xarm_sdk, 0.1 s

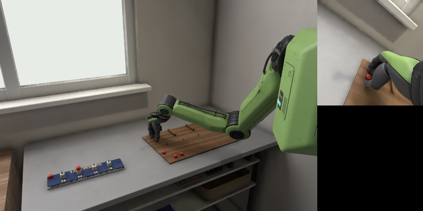R 537 -416 25, 0 0 -100, 62 -78 0, 27, tips 15 25 124, 24 68 125, 7 68 126, -10 40 66. Base. Camera 260 515 538, 25 -91 -34, -96 -26 -1
arm.set_servo_cartesian([537.3, -416.3, 24.7, -179.9, 0.1, 38.6])
arm.set_gripper_position(242)
arm.move_thumb(15.3, 25.2, 124.3)
arm.move_index(23.7, 67.6, 125.3)
arm.move_middle(6.5, 67.5, 125.6)
arm.move_ring(-9.8, 40.3, 65.7)
base.move(0.0, 0.0, 0.0)

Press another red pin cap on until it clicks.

arm.set_servo_cartesian([537.6, -416.0, 23.3, -179.9, 0.0, 39.0])
arm.set_gripper_position(239)
arm.move_thumb(15.4, 25.3, 124.3)
arm.move_index(23.6, 67.0, 125.3)
arm.move_middle(6.5, 67.4, 125.6)
arm.move_ring(-9.8, 40.6, 65.0)
